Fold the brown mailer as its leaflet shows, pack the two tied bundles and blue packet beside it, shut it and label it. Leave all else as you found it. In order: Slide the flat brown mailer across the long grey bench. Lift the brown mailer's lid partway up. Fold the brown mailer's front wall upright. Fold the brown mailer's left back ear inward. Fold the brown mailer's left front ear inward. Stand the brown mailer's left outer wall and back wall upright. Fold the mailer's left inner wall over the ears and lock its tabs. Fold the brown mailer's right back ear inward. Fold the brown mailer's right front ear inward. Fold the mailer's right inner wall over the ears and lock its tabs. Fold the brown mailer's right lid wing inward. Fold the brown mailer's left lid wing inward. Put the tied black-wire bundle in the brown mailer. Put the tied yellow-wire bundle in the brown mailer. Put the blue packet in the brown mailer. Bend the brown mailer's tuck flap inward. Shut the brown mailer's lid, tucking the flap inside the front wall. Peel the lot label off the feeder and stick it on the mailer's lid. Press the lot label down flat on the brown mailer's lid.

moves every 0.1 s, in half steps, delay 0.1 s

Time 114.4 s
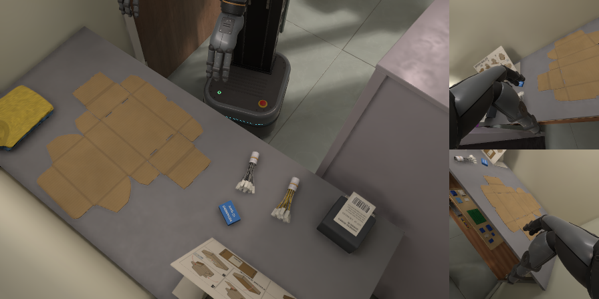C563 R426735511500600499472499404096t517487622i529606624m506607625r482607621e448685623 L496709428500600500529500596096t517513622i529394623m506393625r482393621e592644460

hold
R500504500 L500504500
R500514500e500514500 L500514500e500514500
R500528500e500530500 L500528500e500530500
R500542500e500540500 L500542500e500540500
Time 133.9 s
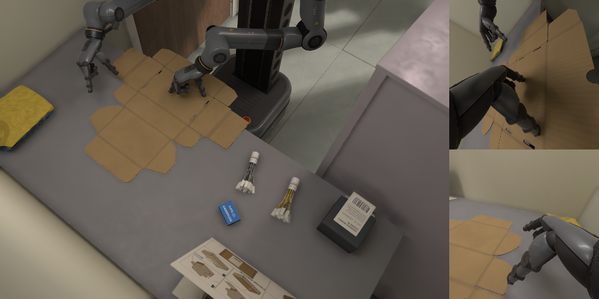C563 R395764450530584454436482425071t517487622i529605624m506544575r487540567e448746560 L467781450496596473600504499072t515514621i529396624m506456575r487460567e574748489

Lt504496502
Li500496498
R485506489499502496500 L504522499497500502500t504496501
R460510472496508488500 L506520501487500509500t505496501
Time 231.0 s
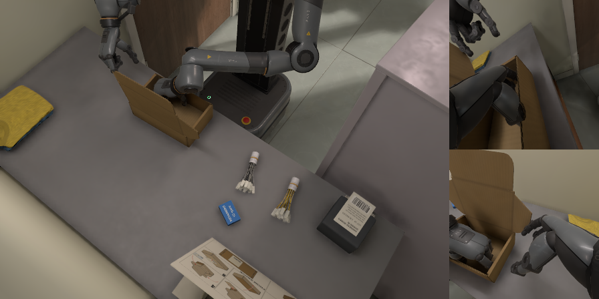C563 R418750452546585473451499413046t517503624i527589625m506543575r487540567e430738569 L452782444499600505594502466062t517509622i528404626m506456575r487460567e560732450

R455490496484498472500
R456490487486498473500
R457490474486498473500 Lt500499500
R458492452489498478500
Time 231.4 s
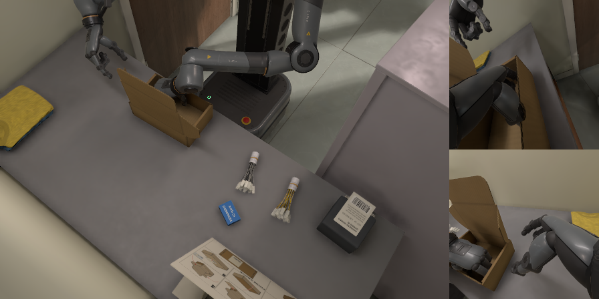C563 R409746451563570465452499412047t517503624i527590625m506544575r487540567e429736568 L452782444499600505594502466062t517509622i528404626m506456575r487460567e560732450

R457492427493500483500
R461494415492500486500 Lt500499501i500502501
R464496420493500487500
R477498448497502492500
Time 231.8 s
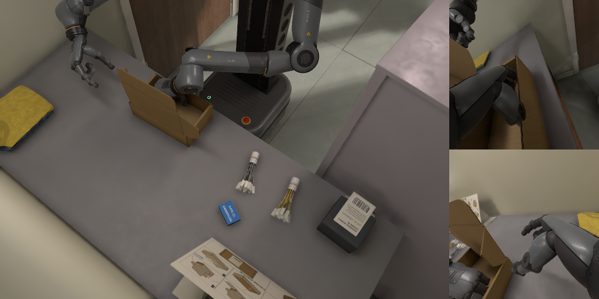C563 R401743438572557461454499411047t517503624i527590625m506544575r487540567e424732553 L452782444499600505594502466062t517509621i528405626m506456575r487460567e560732450

R490500480 Lt500499500i500501500
Li500500499
R500502500500500500500 Lt500499500i500499499
R499504498 Lt500498501i500499500
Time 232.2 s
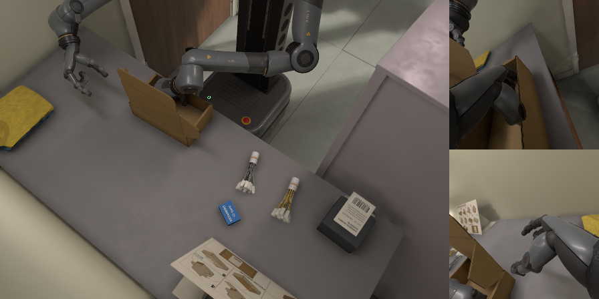C563 R398743431574554460453499412047t517503624i527590625m506544575r487540567e423730546 L452782444499600505594502466062t517509622i528405626m506456575r487460567e560732450

hold
hold
Lt500499500
R512504499
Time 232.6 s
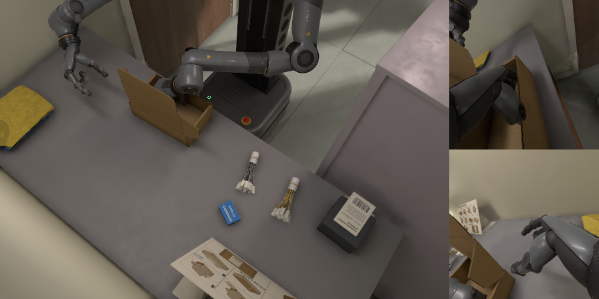C563 R398743431574554460453499412047t517503624i527590625m506544575r487540567e423730546 L452781444500600505594502466061t518508623i528405626m506456575r487460567e560732450

R544510503
R572516504 Li500498499
R584518506500498497500
R581514503 Li500498499
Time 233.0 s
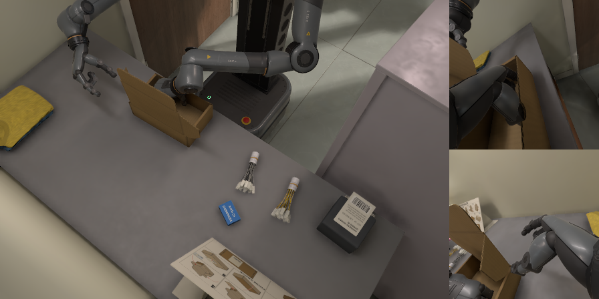C563 R409745432574554460453499412047t517503624i527590625m506544575r487540567e429736552 L452782444500600505594502466061t518508622i528404626m506456575r487460567e560732450

R570508494
R559502482
R549500469 Li500499500
R538498460 Li500500501
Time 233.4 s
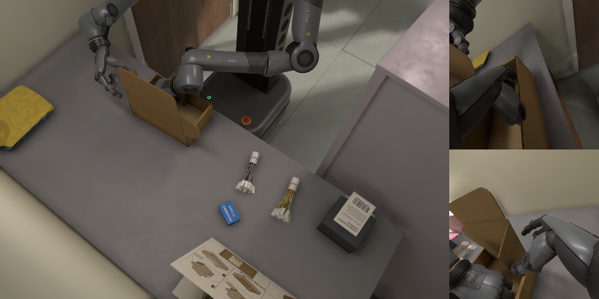C563 R422746431575553461454500411047t517503624i527590625m506544575r487540567e433739553 L452782444500600504594502466062t518508622i528404625m506456575r487460567e560732450

R528498457
R519500464t501500499 Li500501500
R509502479500500500500
Rm500500501 Lt499500500i500499500
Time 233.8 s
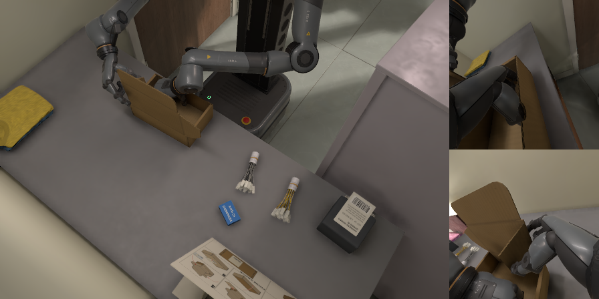C563 R429746424575553461454500411047t516503624i527590625m506544574r487540567e435738548 L452782443500600504594502466062t518508622i528404626m506456575r487460567e560732450

Lt499498500
L504518499
Rt501502501i500498500 Lt498499500
Rt500502501i499495500 Li500499499
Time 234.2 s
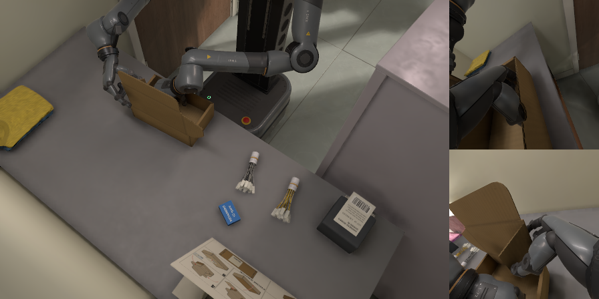C563 R429746423575553461454500411047t517502623i527590625m506544574r487540567e435738547 L452782443500600504594502466063t518509622i528403626m506456575r487460567e560732450

Ri499494500 Li500498499
Rt500501500i499495500 Li500497499
Rt500499500i499495500 Li500497499
Ri499495500
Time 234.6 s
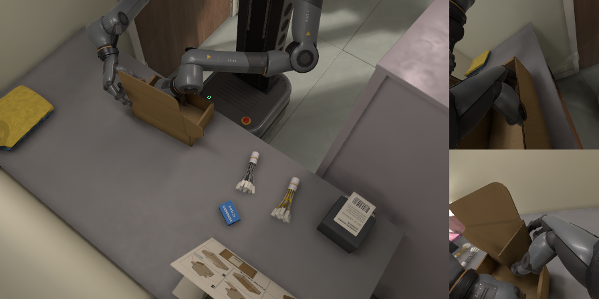C563 R429746423575553461454500411044t516503624i527584625m506544574r487540567e435738547 L452782443500600504594502466063t518509622i528403626m506456575r487460567e560732450

Ri499495500
Ri499495500
Ri500495500 Lt497499500i500498500
Ri500495500 Li500499500
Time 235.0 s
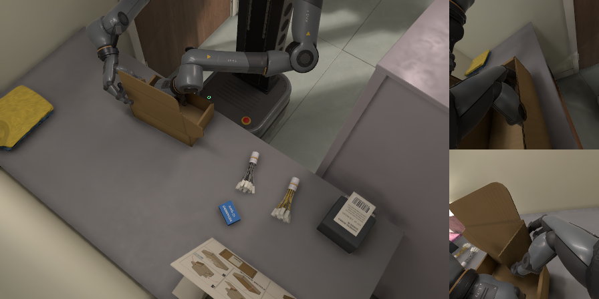C563 R429746423575553461454500411042t516502624i526577625m506544574r487540567e435738547 L452782443500600504594501466064t518509622i528402625m506456575r487460567e560732450

Ri500495500
Ri500495500 Li500499500
Ri500495500 Li500499500
Ri500495500 Li500500499
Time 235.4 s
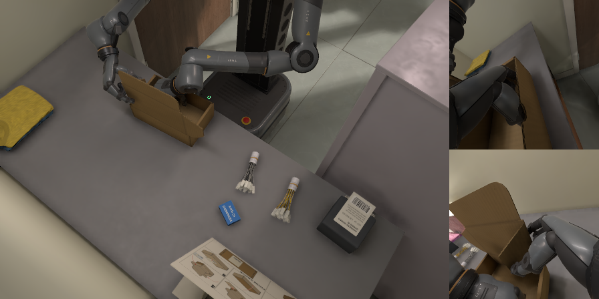C563 R429746423575553461454500411038t516502624i526570625m506544574r487540567e435738547 L452782443500600504594502467063t518509622i528403626m506456575r487460567e560732450

Ri500495500 Li500500499
Ri500495500 Lt497498500
Ri499495500 Lt497498500i500501501
Rt501508500i500494498m500501500r500500499 Li500503501
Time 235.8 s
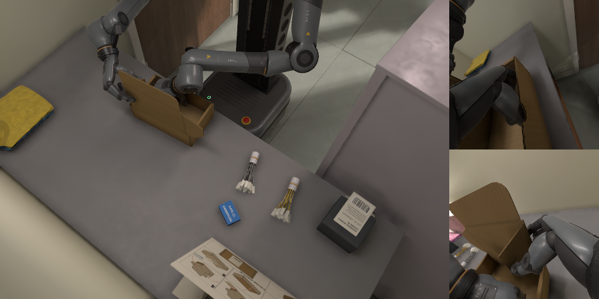C563 R429746423575553461454500411036t516502624i525566625m506544574r487540567e435738547 L452782444500600504594501467064t518509622i528402625m506456575r487460567e560732450

R500502497t501510501i500494498m500500499r500500498
Rt501512500i499491497m500500498r500500497
Rt500510500i499490498m500500498 Li500503501
Rt500509499i499490497m500500498r500500498 Li499504501
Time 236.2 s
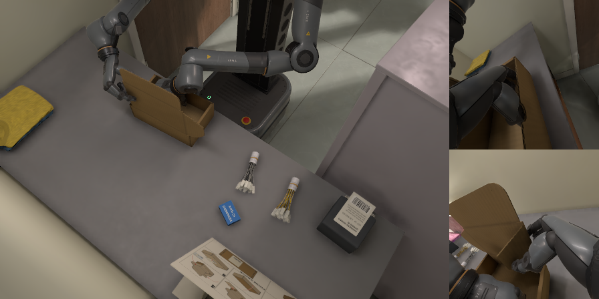C563 R430746423575553461454500411026t517510624i525562624m506544572r487540564e435738547 L452782444500600505594502467064t517510622i528402625m506456575r487460567e560732450

Rt500510499i499489497m500500498r500500498
Rt501512499i499488497m500500497r500500497 Li499505501
Rt501512499i499488497m500500497
Rt501512498i499487496m500500497r500500497
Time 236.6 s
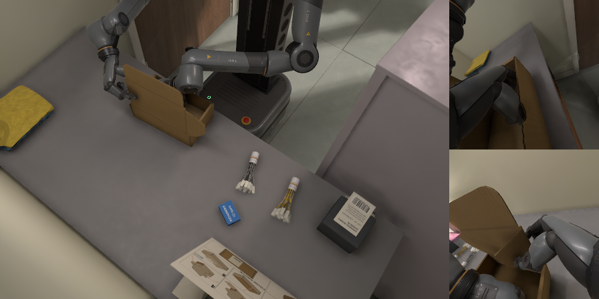C563 R430746423575553461454500411014t516518623i524554623m506544569r487540561e435738547 L452782444500600505594502467064t517509622i528402626m506456575r487460567e560732450

Rt501513497i499486495m500500497
Rt501513498i499485495m500500497r500501498 Li500506501
Rt500513498i499486495
Rt500513497i499486494m500501499r500501499
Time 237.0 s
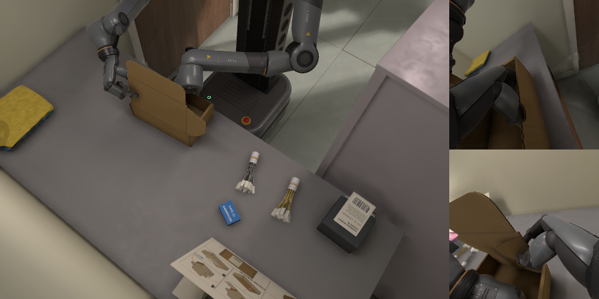C563 R430746423575553461454500411002t517527622i523546622m506544566r487541559e435738547 L452782444500600505594502466063t516509622i528403626m506456575r487460567e560732450

Rt500514496i499485493
Rt501516496i499483492m500500501 Lt499498500i499506501
Rt501517495i499482491 Li499507501
Rt501520494i499481489r500500501
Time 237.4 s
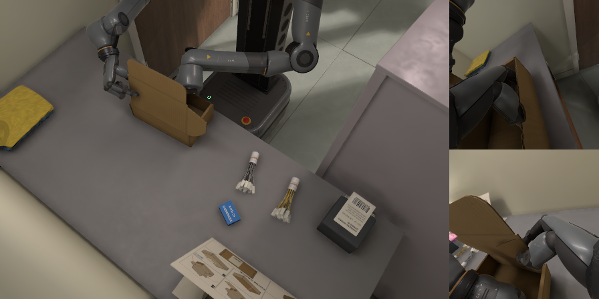C563 R430745423575553461454500411001t516527623i523544623m506544565r487542558e435738547 L451782444500600505594502466064t517510622i528403626m506456575r487460567e560732450

Rt501524493i498481489
Rt501514497i499489495
R494502502t501501500i500499500r500500499
R492502503t500498500i500501500r500500499 Lt500498501
R491504504t500498500
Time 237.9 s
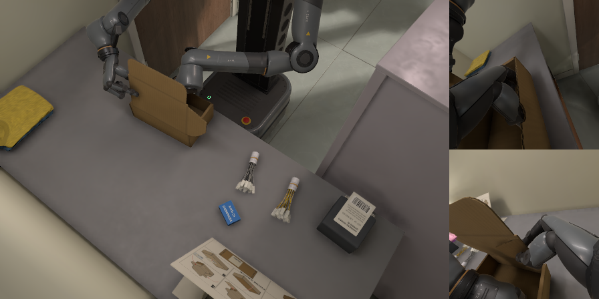C563 R429745423575553461454500411002t516525623i523545623m506544566r487542558e435738547 L451782444500600505594502466064t516510622i528403625m506456575r487460567e560732450

R489504505t500498500i500502501
R489502505t500499499i500502501
R481502508t500496499i501512501m500500503r500499503 Lt501498500
R467504516t501490499i502524499m500500506r500499505
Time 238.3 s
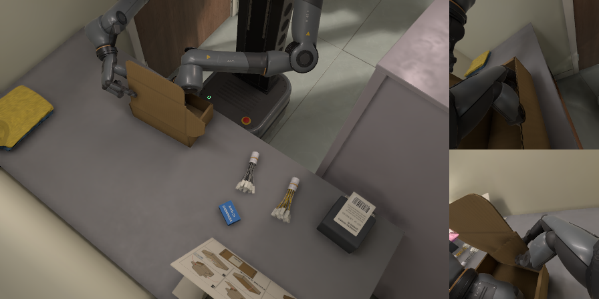C563 R428745424575553461454500411010t516521623i524551625m506544566r487542558e434738547 L451782444500600505594502466063t516510622i528403625m506456575r487460567e559732450

R458504523t501484500i503530497m500500506r500499506
R456502524t501482500i503530497m500500505r500500505 Lt501497501
R458500523t500484500i502519500m500500503r500500504
R459500522t500487501i501514502m500500502 Lt502497501
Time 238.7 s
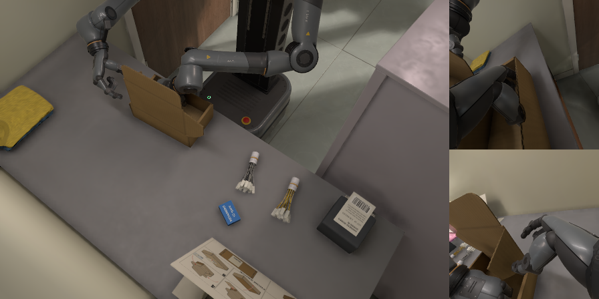C563 R419746429575553461454500411043t517504623i527583623m506544573r487541565e432737550 L451782444500600505594502466064t516510622i528403625m506456575r487460567e560732450

R466500532504498505500t500486499i501512502 L509506496500498497500
R484496549509494519500i501511501m500500501 L512482489499494496500t502498500
R499490563513490528500i501509500 L516456481497488500500
R508486569515488531500i501508499 L520436470494480512500t500504500i501495500
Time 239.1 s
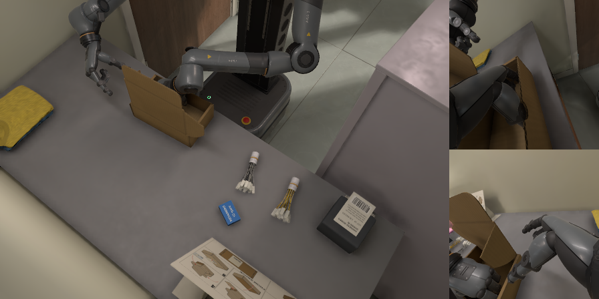C563 R414745438571561465456499410066t517488622i528599625m506544574r487541567e428736555 L453779442501600505595500469059t518507622i528409626m506456575r487460567e560731450

R511488566513488532500 L524432465491476519500t499505500i501488498
R518492559513486532500 L526434461491474521500i501488498
R528496552511482529500 L523436461489474523500i501493498
R536500543507478527500 L525438462489474523500
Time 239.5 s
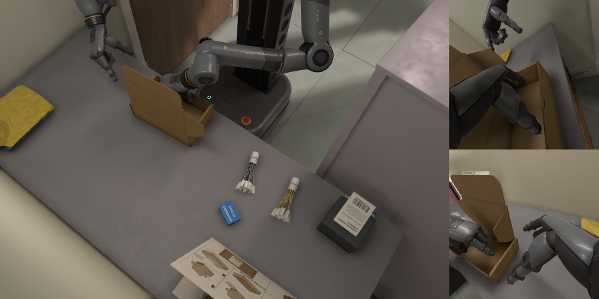C563 R417744452557579478465499406070t517487622i529605624m506544575r487541567e425734566 L457765434487599498598512485069t517512622i529398625m506456575r487460567e571731451

R545502539507476527500 L525446470494472519500
R552502534504474526500 L523464481502470513500
R553504533504474526500 L520482490510470510500
R551504532506474525500 L516490495513470508500
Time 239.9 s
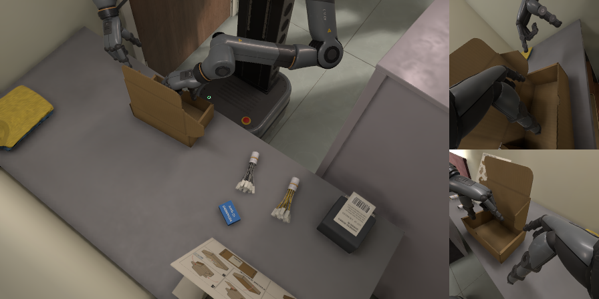C563 R426745460542590490482498402070t517487622i529605624m506544575r487541567e423732573 L462755428476597492597524506070t517512622i529395624m506456575r487460567e579733456

R552504527506474525500 L516492498516468505500
R551506515505476524500 L516494498516468505500
R549506499502476520500 L519494499516468505500
R549508482501474514500 L519494499515468504500
